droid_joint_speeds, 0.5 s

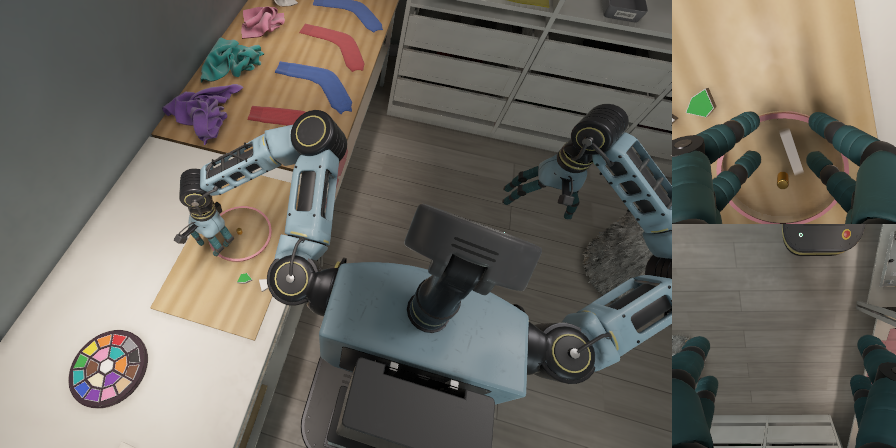R joints 105 52 -72 107 -71 115 150, 412 -213 1090, 0 0 -100, 0 100 0, 112, tips 19 -66 131, 19 66 131, -19 66 131, -19 -66 131. L joints 113 1 106 124 -107 -60 135, 196 533 873, -10 4 -99, 32 95 0, 37, tips 19 27 131, 19 -27 131, -19 -27 131, -19 27 131. Torso joints 629. Base. Camera -174 102 1791, 49 12 -86, 28 -96 2

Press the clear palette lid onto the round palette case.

[0.00, 0.01, 0.00, 0.01, 0.00, -0.01, 0.00, 0.00, 0.000, 0.000, 0.000, 0.000, 0.000, 0.000, 0.000, 0.000, 0.000, 0.000, 0.000, 0.000, -0.10, -0.15, 0.22, -0.12, 0.10, 0.06, 0.18, 0.66, 0.000, 0.000, 0.000, 0.000, 0.000, 0.000, 0.000, 0.000, 0.000, 0.000, 0.000, 0.000, 0.003, 0.000, 0.000, 0.000]
